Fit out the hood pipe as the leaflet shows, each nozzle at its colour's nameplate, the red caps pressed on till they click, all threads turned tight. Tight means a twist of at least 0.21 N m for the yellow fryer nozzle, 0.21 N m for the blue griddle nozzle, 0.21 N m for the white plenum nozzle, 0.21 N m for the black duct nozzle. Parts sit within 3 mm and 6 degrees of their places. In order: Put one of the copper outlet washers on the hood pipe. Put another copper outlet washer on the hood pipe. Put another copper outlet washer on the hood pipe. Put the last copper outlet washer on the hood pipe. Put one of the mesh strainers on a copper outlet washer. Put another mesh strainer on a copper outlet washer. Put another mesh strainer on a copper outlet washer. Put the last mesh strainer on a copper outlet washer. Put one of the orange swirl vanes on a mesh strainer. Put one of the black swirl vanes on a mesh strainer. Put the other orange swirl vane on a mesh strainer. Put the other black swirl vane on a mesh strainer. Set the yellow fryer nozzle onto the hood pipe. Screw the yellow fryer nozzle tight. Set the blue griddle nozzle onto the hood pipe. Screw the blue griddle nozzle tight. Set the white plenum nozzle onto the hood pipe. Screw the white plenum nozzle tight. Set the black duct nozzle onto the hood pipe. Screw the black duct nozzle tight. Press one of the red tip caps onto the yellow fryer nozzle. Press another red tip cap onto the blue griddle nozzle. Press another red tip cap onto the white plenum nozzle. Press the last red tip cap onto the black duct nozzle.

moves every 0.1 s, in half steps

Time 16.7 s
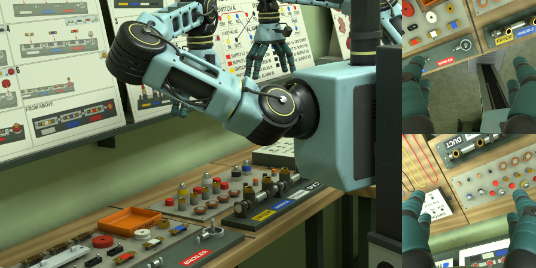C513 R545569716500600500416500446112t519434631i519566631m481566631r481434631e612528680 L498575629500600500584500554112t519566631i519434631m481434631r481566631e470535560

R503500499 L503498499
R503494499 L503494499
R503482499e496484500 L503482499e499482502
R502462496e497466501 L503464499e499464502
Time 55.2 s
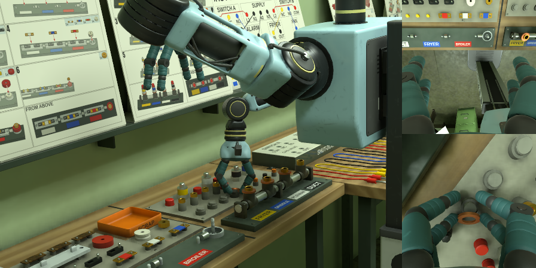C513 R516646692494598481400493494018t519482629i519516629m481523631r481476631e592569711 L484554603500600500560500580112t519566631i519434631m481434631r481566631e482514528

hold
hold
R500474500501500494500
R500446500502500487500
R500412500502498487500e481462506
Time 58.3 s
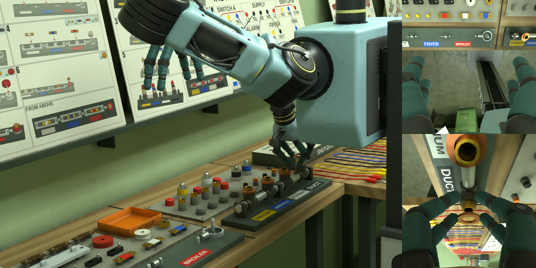C513 R560629704524591533419500559017t519482629i519515629m481523631r481476631e615558715 L484554603500600500560500580112t519566631i519434631m481434631r481566631e482514528

R502508496
R502510496
R501512498
R501512498
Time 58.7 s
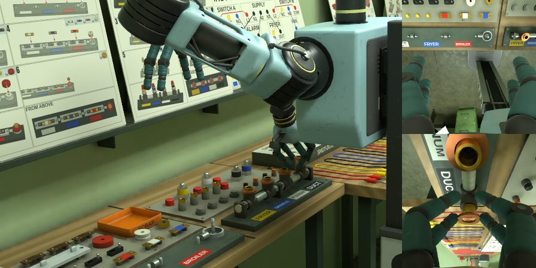C513 R560631704524591533419500559017t519482629i519515629m481523631r481476631e614559715 L484554603500600500560500580112t519566631i519434631m481434631r481566631e482514528

R501514498e495498502
R501514498
R503512499
R501512498
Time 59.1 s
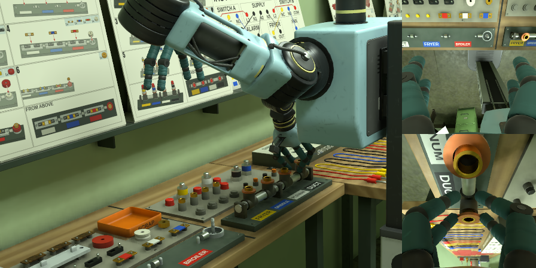C513 R560634704524591533419500559017t519482629i519515629m481523631r481476631e613559715 L484554603500600500560500580112t519566631i519434631m481434631r481566631e482514528

R503512499
R501510498
hold
hold
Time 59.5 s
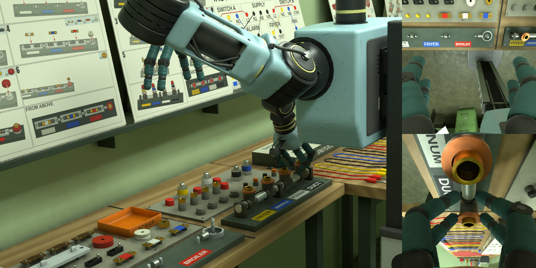C513 R560636704524591533419500559017t519482629i519515629m481523631r481476631e613559715 L484554603500600500560500580112t519566631i519434631m481434631r481566631e482514528

hold
Ri500501500
R503500499500502500500t500496501i500505501m500496499r500504499
Rt500491501i500511502m500503500r500498500
Rt500489501i500513502m500506500r500494500
Rm500506500r500494500
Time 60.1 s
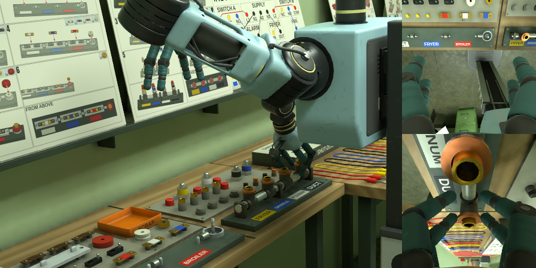C513 R560636704525591533420500560034t519474630i519524630m481526631r481474631e613560715 L484554603500600500560500580112t519566631i519434631m481434631r481566631e482514528

R500494500
R501476498m500502500r500498500
R501452498500498500500
R494434495499492502500
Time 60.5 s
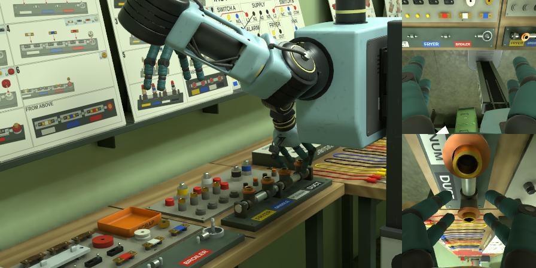C513 R560632704525591533420500559042t519470631i519529631m481529631r481470631e614558715 L484554603500600500560500580112t519566631i519434631m481434631r481566631e482514528

R487426491496486505500
R480440486490480506500
R477458484488476505500
R482478487491480505500
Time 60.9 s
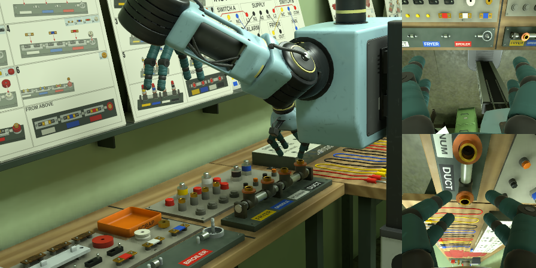C513 R557622702518593531414500550043t519470631i519529631m481529631r481470631e616555715 L484554603500600500560500580112t519566631i519434631m481434631r481566631e482514528

hold
hold
hold
hold
R478500487495488497500t500504500i500495500m500495500r500505500
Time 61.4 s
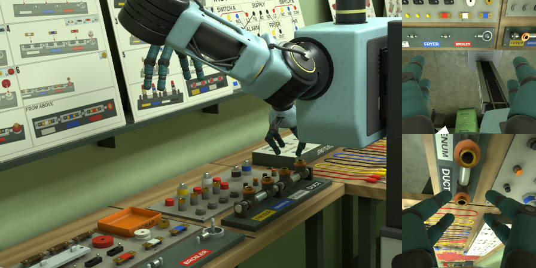C513 R556621701516594530411500546043t519470631i519529631m481529631r481470631e616555715 L484554603500600500560500580112t519566631i519434631m481434631r481566631e482514528

R452502474489476495500
R423502458482458491500t500504500i500495500m500495500e417504502
R403504448478448489500t500504500i500496500m500496500r500504500e397500496
R390504442477440489500t500502500i500496499m500496499r500504499e387502489
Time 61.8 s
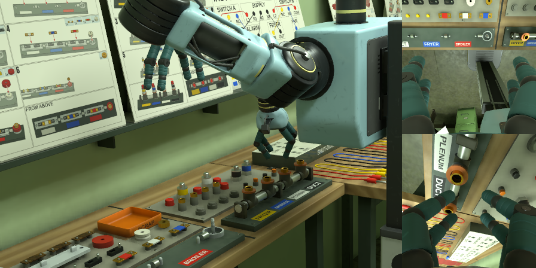C513 R544621695515596524404508527033t519475631i519524631m481524631r481475631e604555715 L484554603500600500560500580112t519566631i519434631m481434631r481566631e482514528

R385502439474436489500t500502500i500499500m500498500r500502500
R383502438472434493500t500502500i500495499m500495499r500504499
R382502440473432496500t500499500i500501500m500501500r500499500
R383504443474432498500t500503499i500496499m500496499r500504499
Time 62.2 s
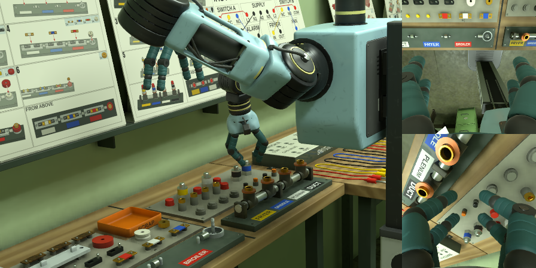C513 R524622685513598514402515486027t519477631i519521630m481521630r481478630e584557711 L484554603500600500560500580112t519566631i519434631m481434631r481566631e482515528

R381504444473432500500t500500501i500502501m500502501r500499501
R380504446473428500500t500500501
R382508446472424502500
R386520451472422506500
